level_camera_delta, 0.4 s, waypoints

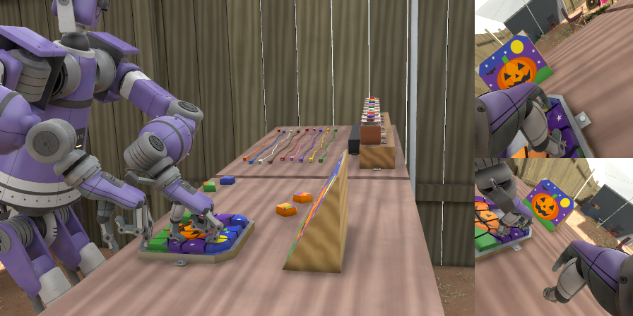R -210 314 841, 0 100 0, 100 0 6, 23, tips 15 21 124, 15 73 126, 7 44 74, -10 40 66. L -110 385 1008, 0 100 0, -97 0 25, 29, tips 16 -17 108, 16 -77 108, 6 -45 63, -10 -42 56. Base. Camera 1252, -1 20 98, 100 6 0

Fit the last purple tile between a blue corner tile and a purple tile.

R500500500500500500501t500500500i500501500m500500500r500500500 L501483510500500500501t500502500i500499500m500501508r500501507 B500500500
